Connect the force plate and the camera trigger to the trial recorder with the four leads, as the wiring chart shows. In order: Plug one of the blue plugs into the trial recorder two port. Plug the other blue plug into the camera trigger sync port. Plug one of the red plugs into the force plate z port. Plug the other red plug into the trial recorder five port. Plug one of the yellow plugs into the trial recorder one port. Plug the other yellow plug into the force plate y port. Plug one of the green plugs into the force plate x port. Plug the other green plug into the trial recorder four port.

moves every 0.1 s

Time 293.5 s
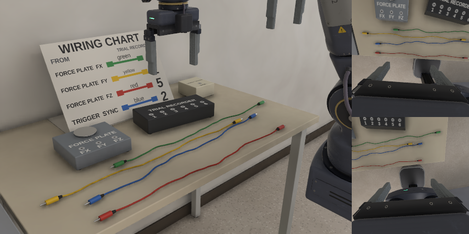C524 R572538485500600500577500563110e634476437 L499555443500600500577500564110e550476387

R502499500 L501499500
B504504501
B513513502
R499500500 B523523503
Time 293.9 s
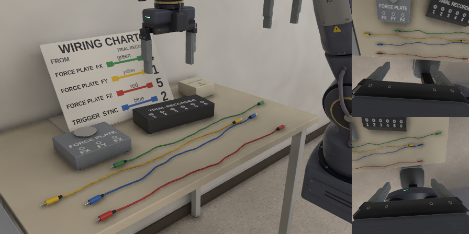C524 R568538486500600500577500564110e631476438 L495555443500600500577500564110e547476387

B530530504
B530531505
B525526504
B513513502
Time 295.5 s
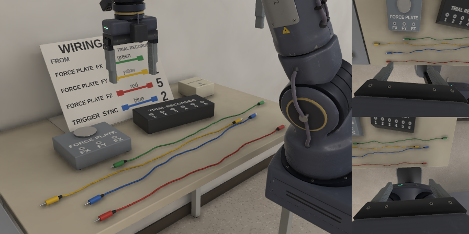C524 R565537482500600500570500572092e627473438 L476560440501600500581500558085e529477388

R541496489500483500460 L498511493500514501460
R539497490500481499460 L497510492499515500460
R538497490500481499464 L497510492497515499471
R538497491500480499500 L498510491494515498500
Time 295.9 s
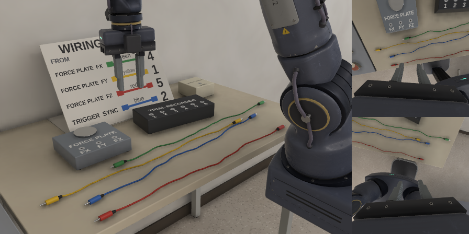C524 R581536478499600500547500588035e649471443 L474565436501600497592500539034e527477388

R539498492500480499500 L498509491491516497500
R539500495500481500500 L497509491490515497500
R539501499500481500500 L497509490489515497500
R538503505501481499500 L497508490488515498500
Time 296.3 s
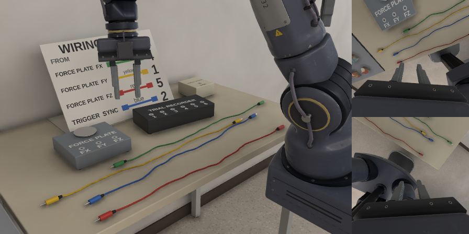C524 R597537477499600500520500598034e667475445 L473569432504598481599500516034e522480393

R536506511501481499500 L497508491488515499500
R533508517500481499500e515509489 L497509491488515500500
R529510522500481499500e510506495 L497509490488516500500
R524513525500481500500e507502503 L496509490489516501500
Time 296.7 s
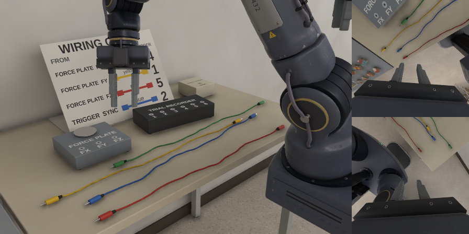C524 R609541484500600500492500600034e674478441 L471573428498593464600500493034e519482397

R520516528501481499500e504499509 L496509491489515501500
R513519529502481497500 L497509492488515502500
R507521528502482495500 L496509492488515503500
R500521525503483493500 L496508493490514503500
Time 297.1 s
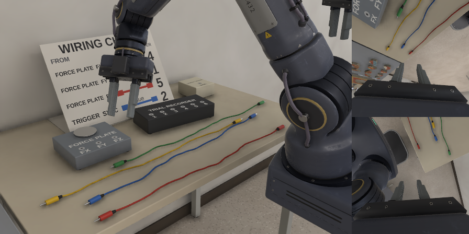C524 R614550496505600501465500594034e674477448 L469578425485586450596500471034e517483402

R495522522504483492500 L497508492490514504500
R489523519505483492500 L497509493490513504500
R485523517505484492500 L497510494491514504500
R481524515506485492500 L497510493491515505500
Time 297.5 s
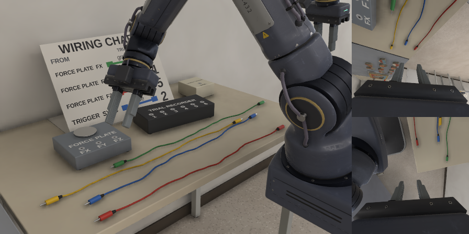C524 R608560505516598510444501583034e667474467 L467582422469577443588500452034e516484406

R477525514507487492500 L497511493492516506500
R472527512508492491500 L496512494495517504500
R469529511509497491500 L496513494497517502500
R465531511509499490500 L496515493499517501500
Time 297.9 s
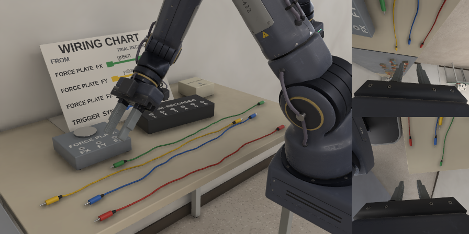C524 R596572510528593523435500576034e651478495 L465588420452570448573500432034e516485407

R463531510509500489500 L496516494500514500500
R462531509510500489500 L497517495500509500500
R461531508510500489500 L497518495500504500500
R461531508510500489500 L497518496
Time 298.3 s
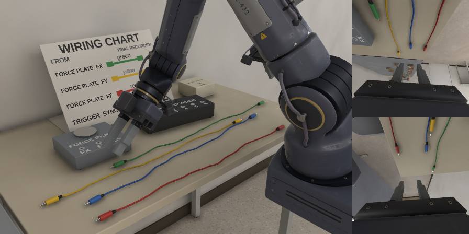C524 R579586514543583536435501576034e620491513 L463595418446571454565500424034e514486408

R461532507510500489500 L498518497
R462532507509499490500 L500518499
R464531507507499492500 L500517499
R470529505505500495500 L501514500
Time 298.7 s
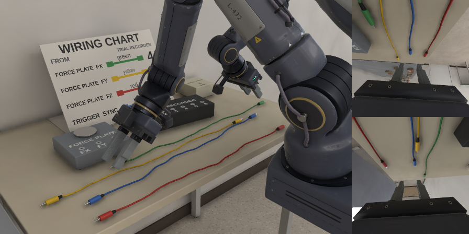C524 R562600517554571545435501576034e592508512 L463603418446571454565500424034e510491412

R479525503 L501511500
R489517502 L502507500
R496510502 L502504500
hold
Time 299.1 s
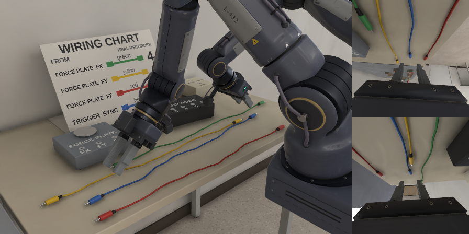C524 R558606518554570546435500576034e584516510 L463606418446571454565500424034e508493415

R501500500
hold
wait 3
R502499500 L501498500
L502498500
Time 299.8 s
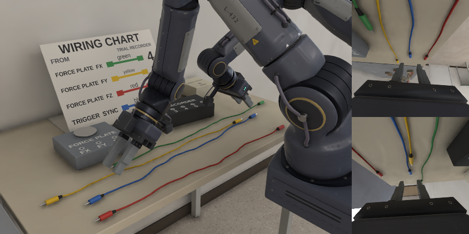C524 R558606518554571546435500576034e585516511 L463606418446571454565500424034e508493415

hold
hold
hold
R508508506500498500488e503505507 L493508493500498500488
R516517512500495500500e507507512 L485517487500496500500
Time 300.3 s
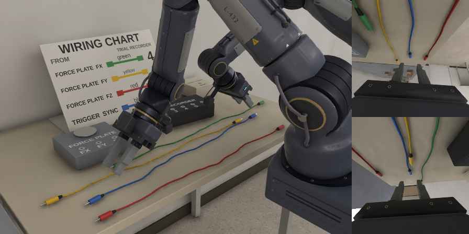C524 R559607519553571546434500576034e585517512 L462607417447571453566500425034e507494415

R520525515500494500500 L482524484500495500500
R519526515500495500500 L483526484501495500500
R514523511500496500500 L488523487
R509517506 L493517493500498501500
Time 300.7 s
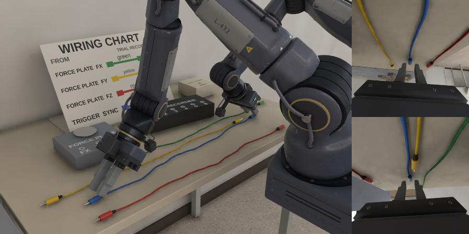C524 R566618525550570550429500570022e587520516 L455618410450571450571500429022e500503417

R504510502 L498509498
R502506501 L500505499
hold
hold
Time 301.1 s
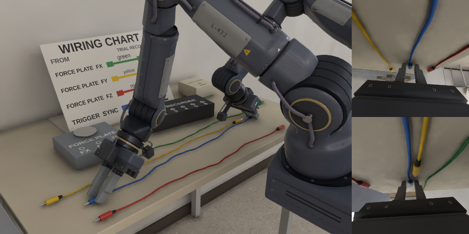C524 R567621526550570551429500570022e587522516 L454621410450570450571500430022e498505418

R501501500500500500478 L501501500500500500478
hold
hold
hold
L500501500
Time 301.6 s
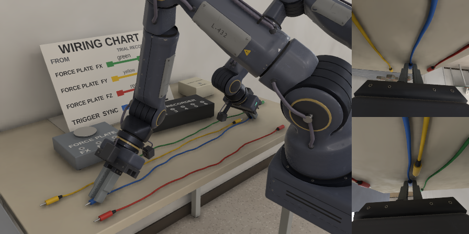C524 R567621526550570551429500570010e586522516 L454621410450570449571500430011e498506419

hold
R501500500 L500499500
R500495500 L502491502
R499487501499500501500 L504480505501500499500
R498477503497501503500 L507468510502499498500e513477484
